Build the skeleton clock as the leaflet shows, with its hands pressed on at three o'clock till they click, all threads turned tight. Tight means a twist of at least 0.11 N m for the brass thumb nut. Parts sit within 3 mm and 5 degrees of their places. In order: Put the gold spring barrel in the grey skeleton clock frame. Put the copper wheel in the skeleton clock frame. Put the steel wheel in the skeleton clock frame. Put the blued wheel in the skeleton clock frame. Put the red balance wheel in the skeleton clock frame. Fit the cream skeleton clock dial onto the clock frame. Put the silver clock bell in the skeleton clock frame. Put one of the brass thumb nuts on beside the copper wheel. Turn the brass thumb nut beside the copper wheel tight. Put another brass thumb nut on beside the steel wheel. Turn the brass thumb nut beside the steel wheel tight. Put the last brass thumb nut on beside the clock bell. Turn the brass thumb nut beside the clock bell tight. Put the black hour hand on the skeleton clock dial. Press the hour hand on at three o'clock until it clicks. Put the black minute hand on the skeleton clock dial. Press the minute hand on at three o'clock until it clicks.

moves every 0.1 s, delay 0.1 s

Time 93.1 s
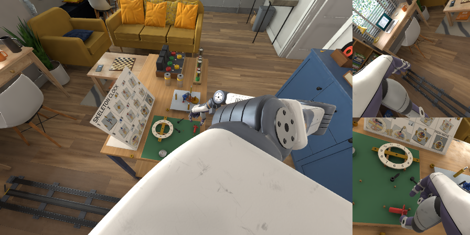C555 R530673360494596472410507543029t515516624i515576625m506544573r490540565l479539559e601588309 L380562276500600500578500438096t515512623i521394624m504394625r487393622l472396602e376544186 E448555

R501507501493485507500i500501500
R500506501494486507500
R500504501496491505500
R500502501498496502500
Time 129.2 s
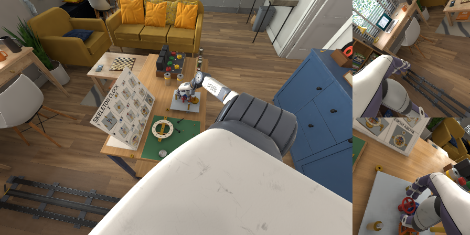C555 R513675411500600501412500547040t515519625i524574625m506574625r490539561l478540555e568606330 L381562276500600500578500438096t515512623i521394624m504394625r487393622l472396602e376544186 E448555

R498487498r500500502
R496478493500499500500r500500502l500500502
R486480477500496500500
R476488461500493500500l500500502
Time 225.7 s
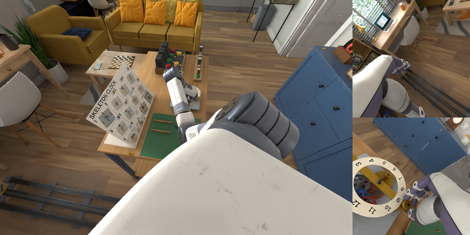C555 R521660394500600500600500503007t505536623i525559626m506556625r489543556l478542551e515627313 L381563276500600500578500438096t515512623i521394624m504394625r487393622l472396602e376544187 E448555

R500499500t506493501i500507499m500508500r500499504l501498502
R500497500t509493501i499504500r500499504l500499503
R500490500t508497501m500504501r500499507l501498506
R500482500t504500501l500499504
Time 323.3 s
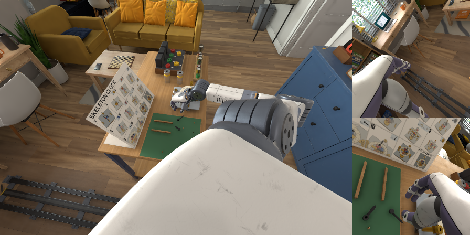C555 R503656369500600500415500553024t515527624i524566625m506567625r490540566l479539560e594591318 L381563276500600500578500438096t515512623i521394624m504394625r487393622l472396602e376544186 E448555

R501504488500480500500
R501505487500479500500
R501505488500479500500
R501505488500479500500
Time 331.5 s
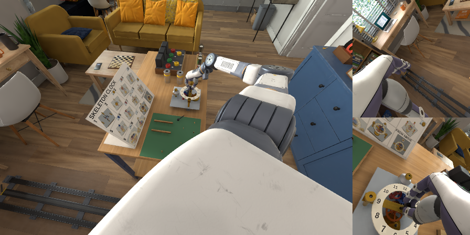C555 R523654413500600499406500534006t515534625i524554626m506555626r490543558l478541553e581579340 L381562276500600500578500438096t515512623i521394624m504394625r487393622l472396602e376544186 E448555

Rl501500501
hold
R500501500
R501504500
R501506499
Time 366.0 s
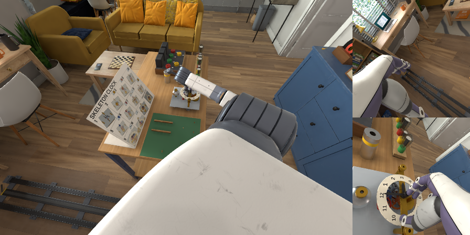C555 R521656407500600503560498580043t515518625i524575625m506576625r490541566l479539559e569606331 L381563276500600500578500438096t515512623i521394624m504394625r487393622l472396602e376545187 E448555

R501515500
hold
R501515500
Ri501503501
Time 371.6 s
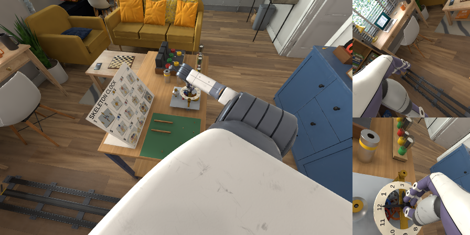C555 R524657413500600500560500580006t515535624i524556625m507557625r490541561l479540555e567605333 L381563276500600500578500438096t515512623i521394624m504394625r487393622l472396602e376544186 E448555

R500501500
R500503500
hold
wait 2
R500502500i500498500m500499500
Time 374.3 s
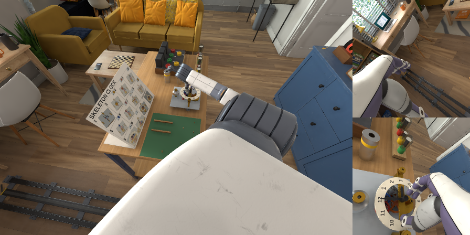C555 R522654408500600500560500580042t515518624i524575625m507575625r491540566l478539559e569605332 L381563276500600500578500438096t515512623i521394624m504394625r487393622l472396602e376544186 E448555

Re502498500
hold
hold
hold
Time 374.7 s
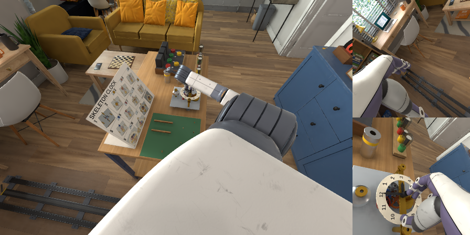C555 R521654406500600500560500580042t515518624i524575625m507575625r491540566l478539559e570605331 L381563276500600500578500438096t515512623i521394624m504394625r487393622l472396602e376544186 E448555

R501501500
hold
R501503500
R500504500
R499506499
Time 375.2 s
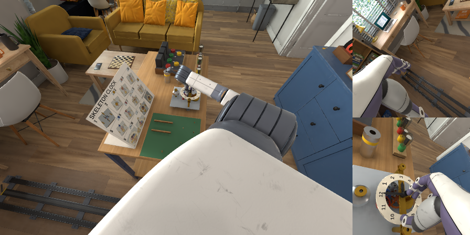C555 R522655406500600500560500580042t515518624i524575625m507575625r491540566l478539559e570605331 L381563276500600500578500438096t515512623i521394624m504394625r487393622l472396602e376544186 E448555

R499508499
R499511499
R499514499
R499516498
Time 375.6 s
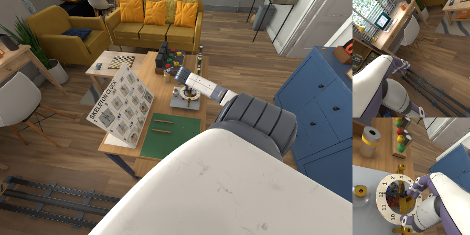C555 R521656407500600502560498580042t515518624i523575625m507575625r491540566l478539559e569606331 L381563276500600500578500438096t515512623i521394624m504394625r487393622l472396602e376545187 E448555

R499518498i501501501
R499518498
R500518499
R500518500
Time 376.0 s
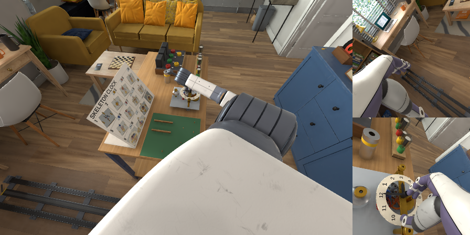C555 R521656408500600504561497579042t515518624i523575625m507575625r491540566l478539559e569606332 L381563276500600500578500438096t515512623i521394624m504394625r487393622l472396602e376545188 E448555

R500518500
Ri502502502
R498518497i502503502
R497518496i502504502
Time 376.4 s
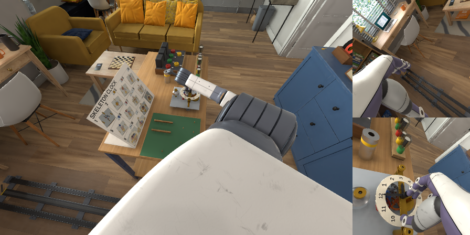C555 R522656408500600505561496579041t515518624i523573625m507575625r491540566l478539559e569606332 L381563276500600500578500438096t515512623i521394624m504394625r487393622l472396602e376545188 E448555

R497518496i502504502
R497518496i502504502
hold
Ri502502501
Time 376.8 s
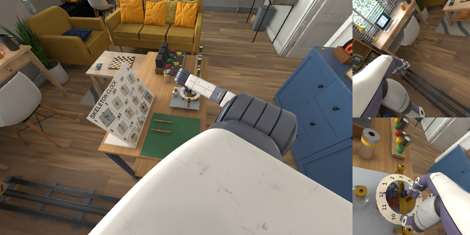C555 R521656407501600505561496579043t515518624i524577626m507575625r491540566l478539559e569606331 L381563276500600500578500438096t515512623i521394624m504394625r487393622l472396602e376545188 E448555

R499519500
R500519500
R501519500i502500501
hold
R500519499
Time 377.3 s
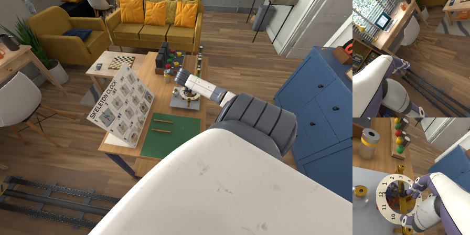C555 R521656407501600505561496579042t515518624i524576626m507575625r491540566l478539559e569606331 L381563276500600500578500438096t515512623i521394624m504394625r487393622l472396602e376545188 E448555

hold
R499519499
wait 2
R498514499i501502500
R498510499
R499506499i501502500
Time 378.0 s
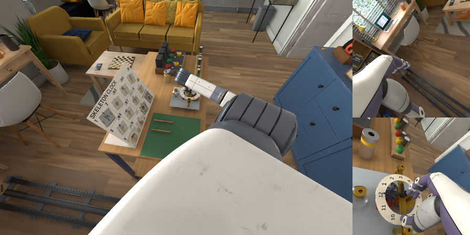C555 R522656407501600505561496579042t515518624i524576626m507575625r491540566l478539559e569606331 L381563276500600500578500438096t515512623i521394624m504394625r487393622l472396602e376545188 E448555

R499501499
R499499499
R499498500i500500501
Ri499499500
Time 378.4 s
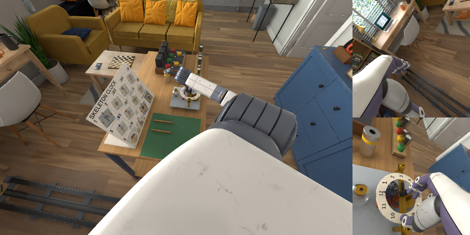C555 R521655405500600501561499580043t515518624i525577626m507575625r491540566l478539559e570606330 L381563276500600500578500438096t515512623i521394624m504394625r487393622l472396602e376544186 E448555

Ri499498500
hold
hold
R503500508t500511500i500488499m500489500
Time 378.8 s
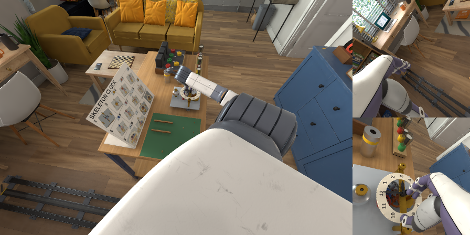C555 R521655405500600500560500580042t515518624i524576626m507575625r491540566l478539559e570606330 L381563276500600500578500438096t515512623i521394624m504394625r487393622l472396602e376544186 E448555

R505500515t501504500i500497499m500498500
R506501519t500503500i500495500m500497500
R505502518t500503500i500496500m500495500
R503505512t500503500i500496500m500495500
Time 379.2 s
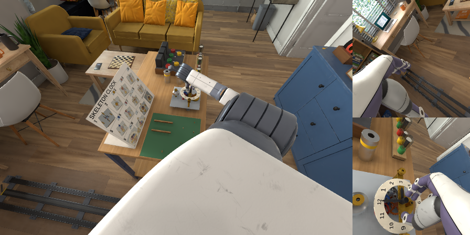C555 R523655411500600500560500580031t515524624i524569625m507570625r491540566l478539559e568605332 L381563276500600500578500438096t515512623i521394624m504394625r487393622l472396602e376544186 E448555

R502508504t500504500i500496500m500495500e499499502
R500508500t500501500i500499500m500499500
R500505500t500503499i499498499m500498499r500500498l501500499
R500503500t500501500i499499500m500499500r499500500l501500500
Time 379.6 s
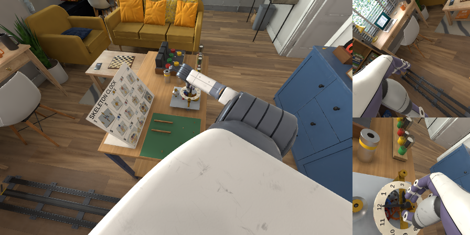C555 R524657413500600500560500580022t515527624i524565625m507565625r491540566l478539559e567604333 L381563276500600500578500438096t515512623i521394624m504394625r487393622l472396602e376544186 E448555

Rt500503500i500498500m500498500r500500499l500500499
Rt500502500r500501498l500500498
Rt500501500i500499500m499500500r500500501l500500501
Rt500499500i500501500m500502500
Rt500503500i500496500m500495500
Rm500495500
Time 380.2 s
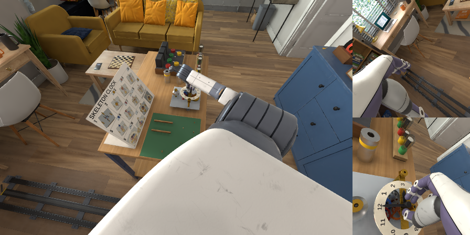C555 R524658413500600500560500580018t515530624i524563625m506563625r490540565l479539559e567605333 L381563276500600500578500438096t515512623i521394624m504394625r487393622l472396602e376544186 E448555

Rt500504500i500496500m500495500
Rt500503500i500495500m500495500
Rt500503500m500495500
Rt500503500m500497500
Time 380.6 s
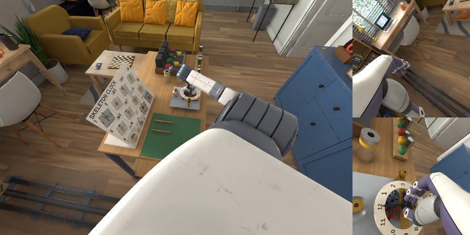C555 R524658413500600500560500580009t515534624i524558625m506558625r490540566l479539560e567605333 L381563276500600500578500438096t515512623i521394624m504394625r487393622l472396602e376544186 E448555

Rt500503499i499499499m500499499r500500499l500500499
Ri499499499r500500498l500500497
Rr500500497
R500499500m500498499r500500497l501500497
R500497500l501501498
R500496500
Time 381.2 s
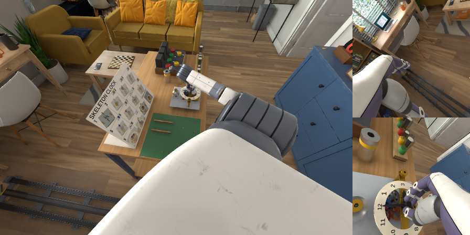C555 R524658413500600500560500580008t515534624i524558625m506557625r490540563l479539557e567605333 L381563276500600500578500438096t515512623i521394624m504394625r487393622l472396602e376544186 E448555

Rr500501499
Rt500503499i500497499r500501499l500500499
Rr500501499
hold
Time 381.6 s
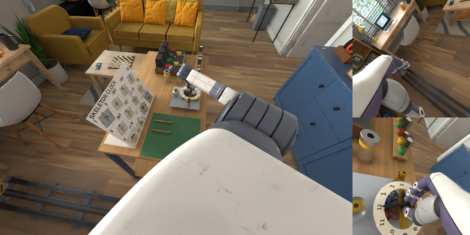C555 R524657413500600500560500580007t515535624i524557625m506556625r490541561l479540555e567604333 L381563276500600500578500438096t515512623i521394624m504394625r487393622l472396602e376544186 E448555

hold
R500501500
R500503500
hold
Ri499499500
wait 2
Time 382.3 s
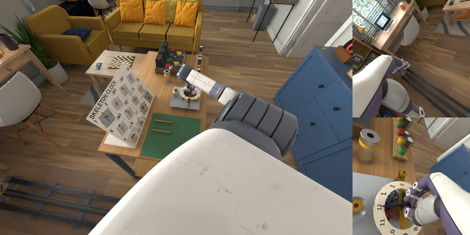C555 R524657413500600500560500580007t515535624i523557625m506556625r490541561l479540555e567605333 L381563276500600500578500438096t515512623i521394624m504394625r487393622l472396602e376544186 E448555

Rt500501500i500499500m500499500
Rt501500500i501500500m500499500
Rt500498500i500502500m500502500
Rt500496500i500504500m500505500
Rt500489500i501512500m500514500r500500501l500500501
Rt500486501i500517500m500519500r500500502l500500502
Ri500513500m500514500l500500503
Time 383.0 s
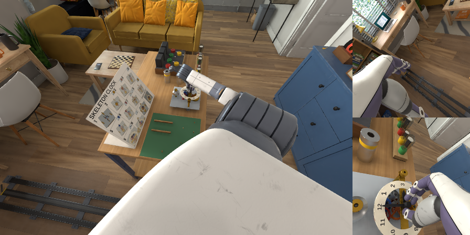C555 R524658413500600500560500580018t515530624i524562625m506562625r490541561l479540555e567605333 L381563276500600500578500438096t515512623i521394624m504394625r487393622l472396602e376544186 E448555

Rm500506500r500500502l500500502
Rr500500502l500500502
Rr500500502
hold
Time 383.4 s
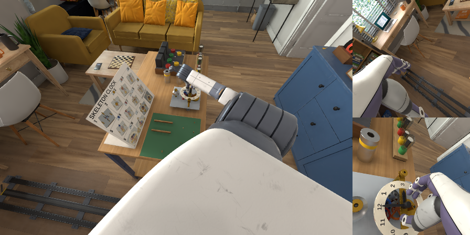C555 R524658413500600500560500580042t515519625i524575625m506575625r490541565l478540559e567605333 L381563276500600500578500438096t515512623i521394624m504394625r487393622l472396602e376544186 E448555

Rr500499501
Rr500499501l501499501
R500499500
R500496500
R500490500
R499489496
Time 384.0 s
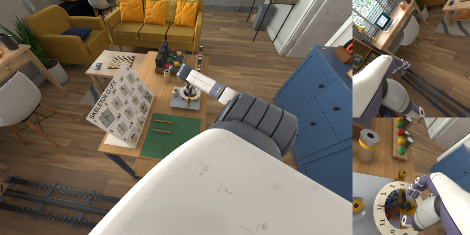C555 R524657413500600500560500580042t515518625i524575625m506575625r490540566l479539560e567604333 L381563276500600500578500438096t515512623i521394624m504394625r487393622l472396602e376544186 E448555

R496494489
R494499484
R494500483
R496500486
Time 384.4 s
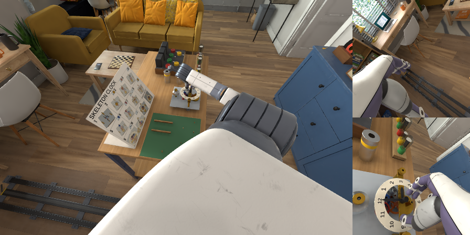C555 R522654409500600500560500580042t515518625i524575625m506575625r490540566l479539560e569604332 L381563276500600500578500438096t515512623i521394624m504394625r487393622l472396602e376544186 E448555

hold
hold
hold
R499501501
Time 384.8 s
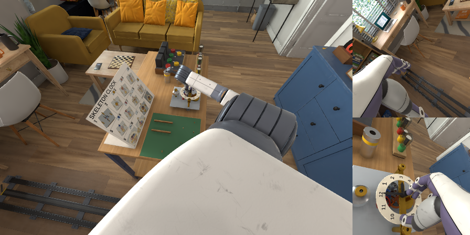C555 R521654406500600500560500580042t515518625i524575625m506575625r490540566l479539560e570605331 L381563276500600500578500438096t515512623i521394624m504394625r487393622l472396602e376544186 E448555

R499501501
R499503501
R500505500
R500507499
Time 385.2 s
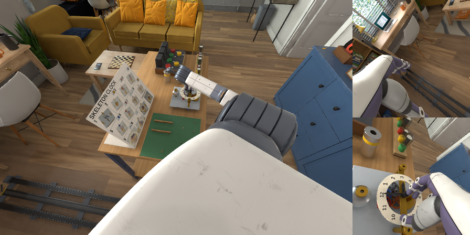C555 R521655406500600500560500580042t515518625i524575625m506575625r490540566l479539560e569605331 L381563276500600500578500438096t515512623i521394624m504394625r487393622l472396602e376544186 E448555

R499509499
R499512498
R499515498
R499518498
